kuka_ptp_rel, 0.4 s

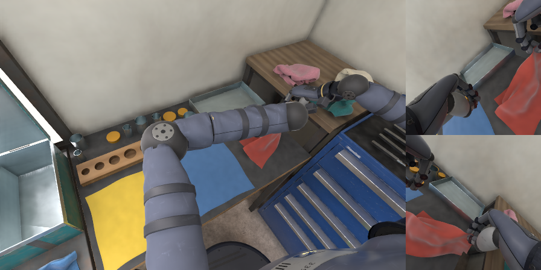R joints 84 74 -80 110 76 -56 22, 548 -319 148, 7 3 -100, 95 31 7, 0, tips 17 41 123, 24 55 125, 6 53 124, -10 43 56, -21 42 51. L joints 93 -3 -90 92 52 -96 97, 510 -127 146, 7 1 -100, -100 -7 -7, 0, tips 13 -44 122, 24 -49 125, 6 -55 125, -10 -43 55, -22 -42 50. Torso joints 615. Base. Camera 170 213 665, 55 -26 -80, -33 -94 8

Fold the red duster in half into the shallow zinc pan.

R: PTP_REL {A1 0.49, A2 -0.50, A3 0.49, A4 -0.14, A5 -0.17, A6 -0.63, A7 0.25}
L: PTP_REL {A1 0.60, A2 0.24, A3 0.39, A4 -0.22, A5 0.06, A6 -0.07, A7 -0.68}
L: SET_thumb({thumb_x 0.3, thumb_y 0.7, thumb_z 0.7})
L: SET_index({index_x 1.1, index_y -2.1, index_z 1.1})
L: SET_middle({middle_x 0.0, middle_y 2.8, middle_z 1.2})
L: SET_ring({ring_x 0.1, ring_y 2.0, ring_z 9.0})
L: SET_little({little_x 0.5, little_y 2.1, little_z 7.6})
SET_torso({t1 1.2})
